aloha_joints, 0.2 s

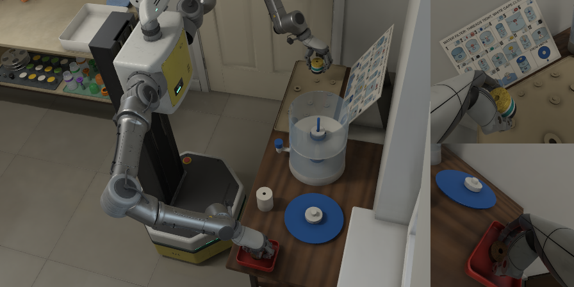R joints 39 89 -69 99 -124 24 -134, 539 -480 784, 3 0 -100, 100 0 3, 47, tips 13 18 134, 26 80 136, 6 81 136, -11 47 60. L joints 74 89 -117 117 9 -22 108, 569 394 855, 2 -16 -99, -100 0 -3, 42, tips 14 -20 134, 26 -79 135, 7 -79 135, -11 -47 60. Torso joints 699. Base. Camera 866 -1249 2382, -30 57 -76, 94 32 -13
[1.294, 1.559, -2.038, 2.040, 0.161, -0.383, 1.891, 0.41, 0.014, -0.020, 0.134, 0.026, -0.079, 0.135, 0.007, -0.079, 0.135, -0.011, -0.047, 0.060, 0.684, 1.549, -1.211, 1.725, -2.173, 0.423, -2.347, 0.45, 0.013, 0.018, 0.134, 0.026, 0.080, 0.136, 0.006, 0.081, 0.136, -0.011, 0.047, 0.060, 0.699, 0.000, 0.000, 0.000]

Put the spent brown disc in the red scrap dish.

[1.486, 1.552, -2.122, 2.151, 0.344, -0.482, 1.797, 0.26, 0.013, -0.033, 0.132, 0.025, -0.074, 0.134, 0.007, -0.073, 0.134, -0.011, -0.046, 0.060, 0.722, 1.599, -1.215, 1.764, -2.102, 0.444, -2.388, 0.53, 0.012, 0.012, 0.134, 0.026, 0.087, 0.136, 0.006, 0.087, 0.136, -0.011, 0.046, 0.062, 0.699, 0.000, 0.000, 0.000]
